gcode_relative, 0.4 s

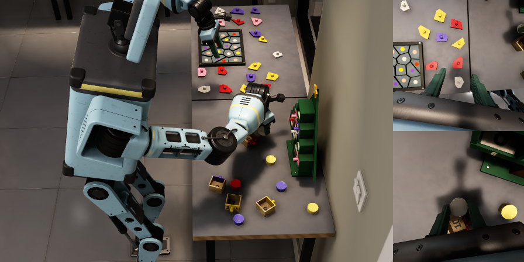R 508 108 59, 18 11 -98, 52 -86 0, 36. L 347 398 202, 33 -9 -94, -25 -97 0, 51. Base. Camera 283 -1342 1639, -1 67 -74, 100 -1 -3

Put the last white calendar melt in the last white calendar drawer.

T1 G91 G1 X-58.3 Y-17.1 Z12.5 A0.4 B0.1 C12.1 S33.8
